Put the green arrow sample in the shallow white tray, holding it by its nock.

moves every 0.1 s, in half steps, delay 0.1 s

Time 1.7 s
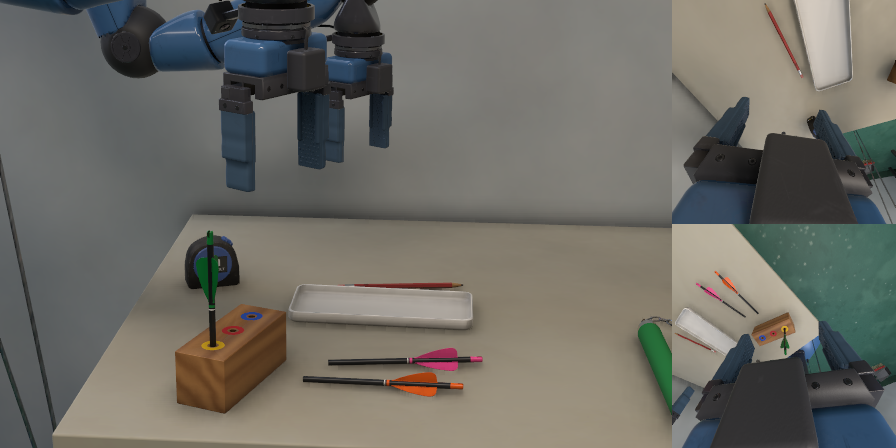C518 R487575507500600500440500420094e411525530 L508597620500600500439500420094e433562632

hold
L499502492498498502500
L497508480495492505500
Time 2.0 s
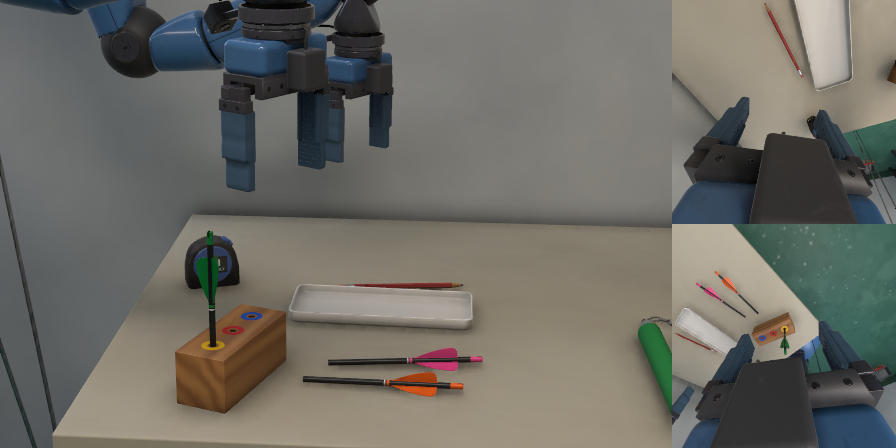C518 R487575507500600500440500420094e411525530 L508597620500600500440500420094e433562632

L493512467491486507500
L491516453487480510500
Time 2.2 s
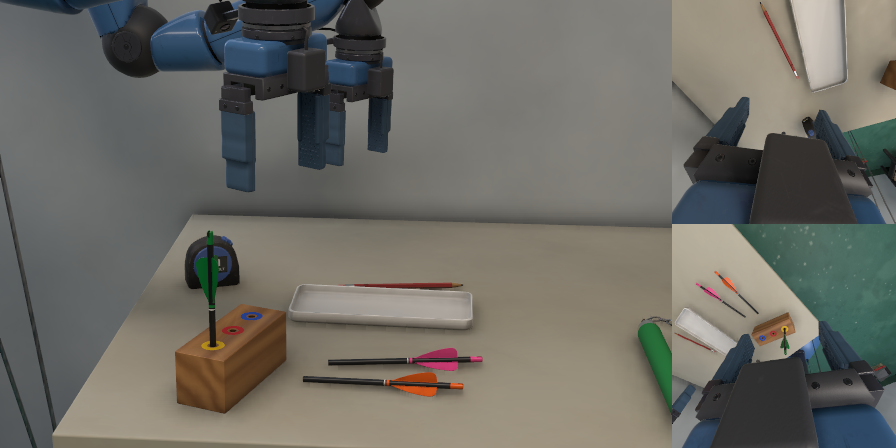C518 R488575507500600500440500420094e411525530 L508598617498600497443496418094e433561632

L488518443484476514500
L485518438484474518500
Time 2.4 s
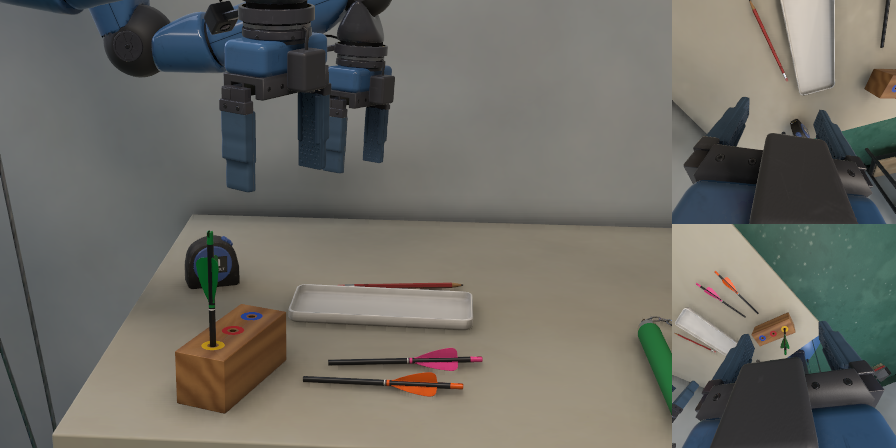C518 R488575507500600500440500420094e411525530 L507600611494599492450490414094e434561631

L483516436485474520500
L481512438485474522500
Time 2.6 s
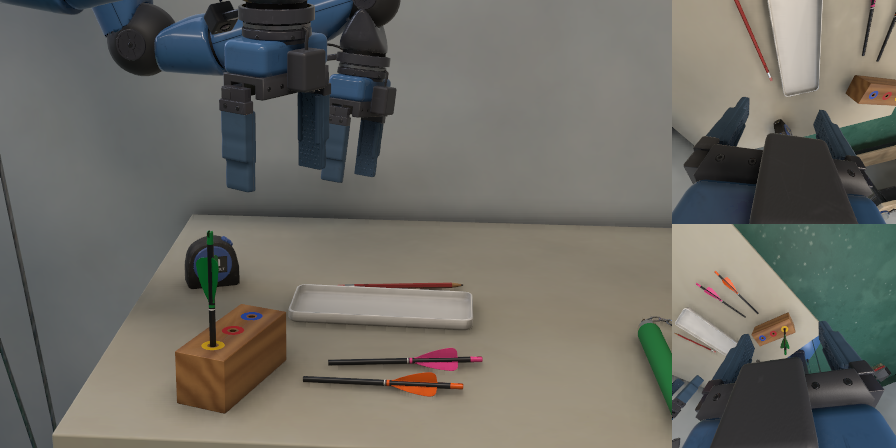C518 R488575507500600500440500420094e411525530 L505602604487598485460481410094e435561630

L479510440487476524500
L480508442487476524500
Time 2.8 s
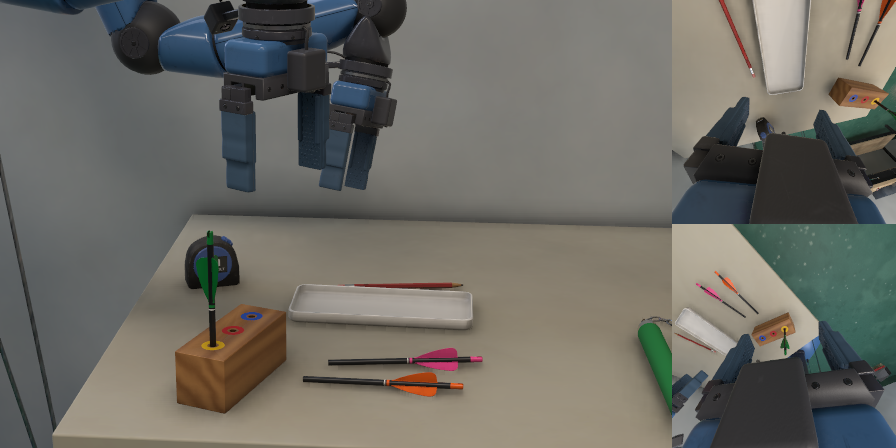C518 R488575507500600500440500420094e411525530 L503604597481596478471473408094e437560629

L480504442487476524500
L478502445490476526500
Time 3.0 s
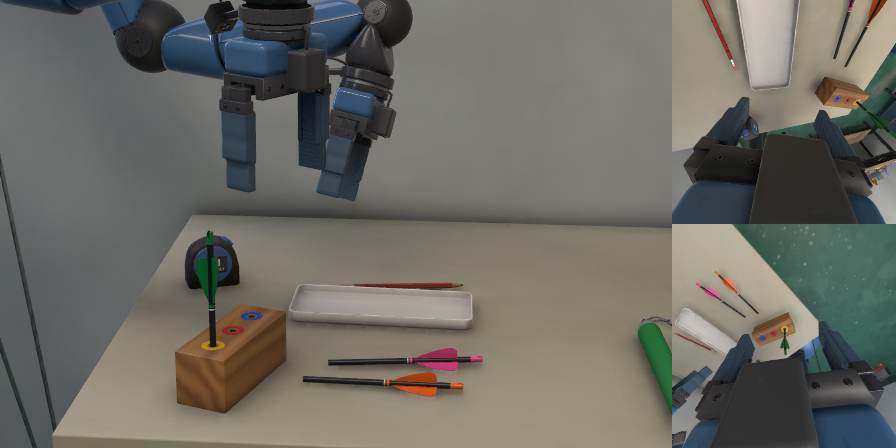C518 R488575507500600500440500420094e411525530 L501605591474592472483467407094e439559628

L478498447492476527500
L478496449492478527500
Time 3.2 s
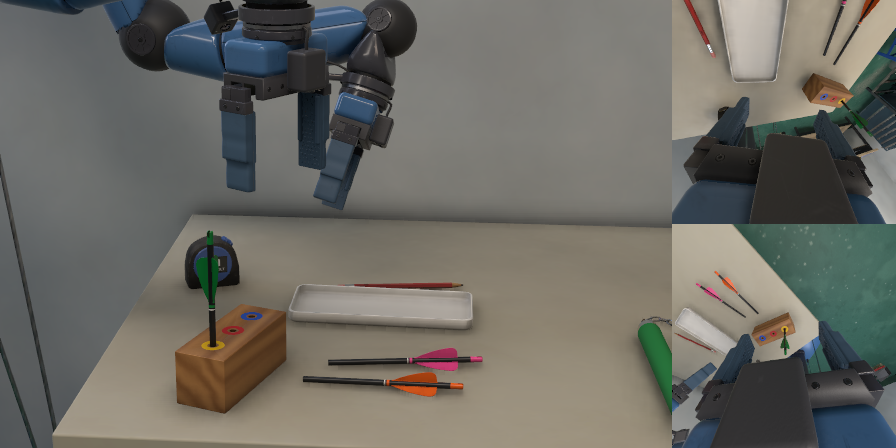C518 R488575507500600500440500420094e411525530 L498605585468588466495463407094e440558627

L476496449492478527500
L477494451492478527500
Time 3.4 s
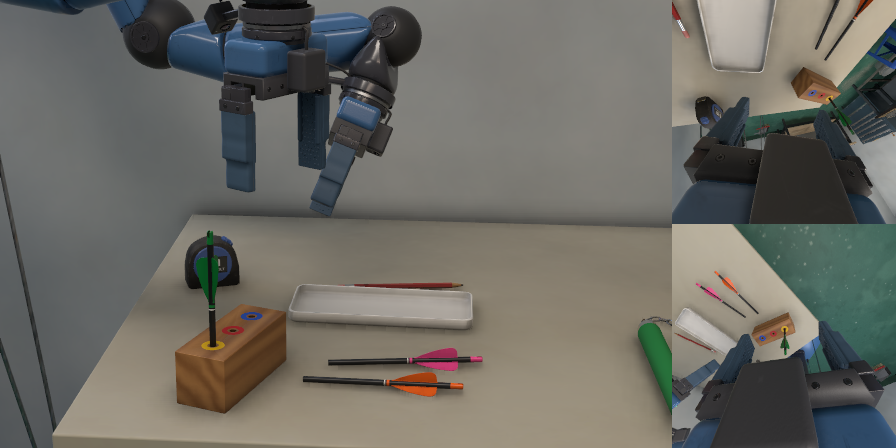C518 R488575507500600500440500420094e411525530 L496605579461584461507460408094e442557625

L477490451492480529500
L475488453492482531460
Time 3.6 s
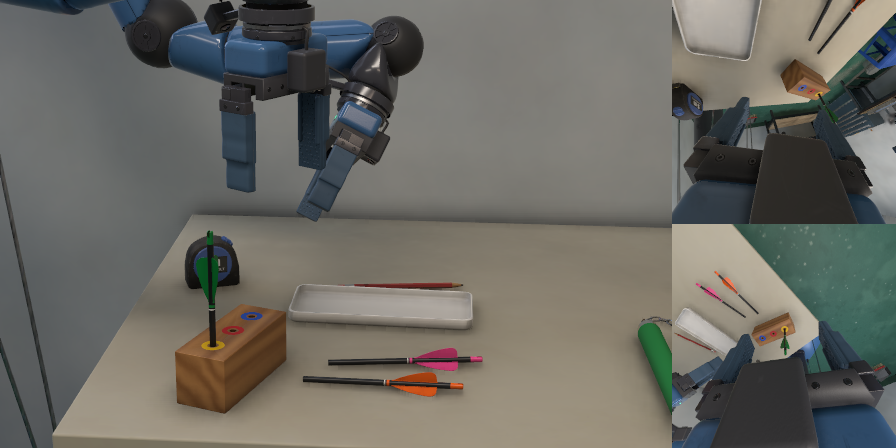C518 R488575507500600500440500420094e411525530 L493604573456578455519459411094e443557625

L475488453494482531460
L477486455494480531460
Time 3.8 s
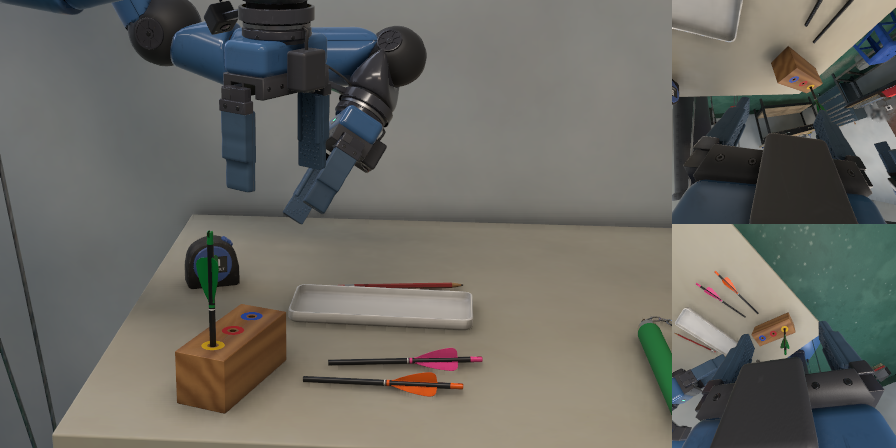C518 R488575507500600500440500420094e411525530 L491603568450571450530460413094e444556623

L477484455494480531460
L478484457494482531500
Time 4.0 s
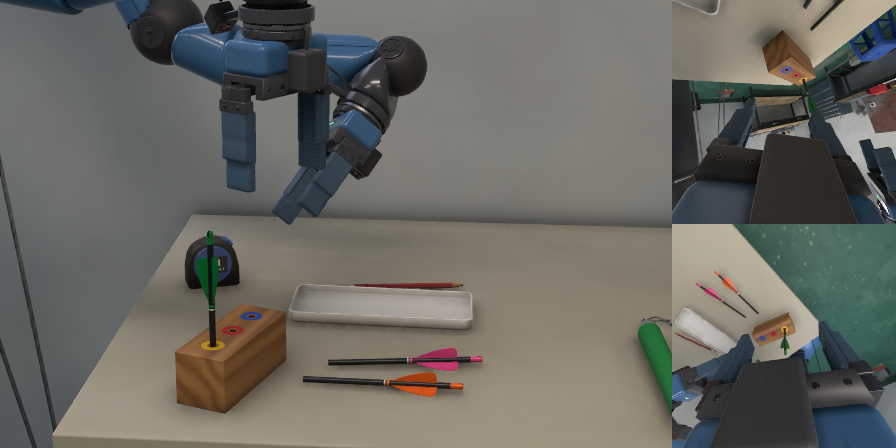C518 R488575507500600500440500420094e411525530 L488601563446564445541462417070e445555622

L478484457494484531500
L480484456494484531500
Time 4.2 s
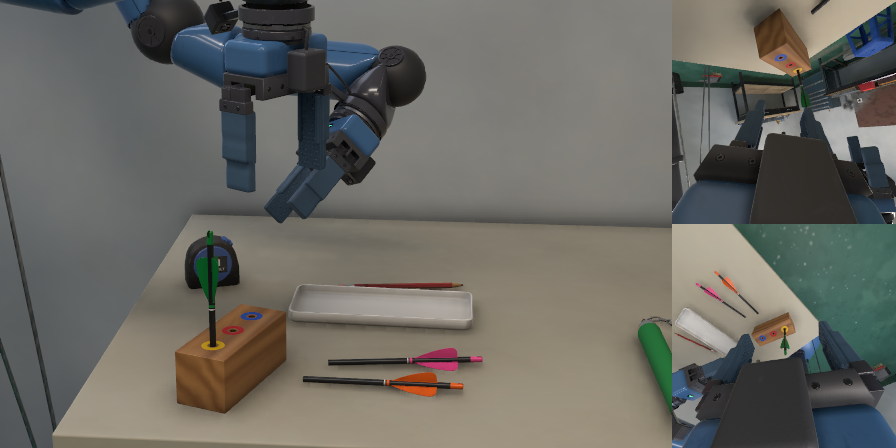C518 R488575507500600500440500420094e411525530 L486599558443556440551466421052e445555621

L480482456495484533500
L480482456495484533500
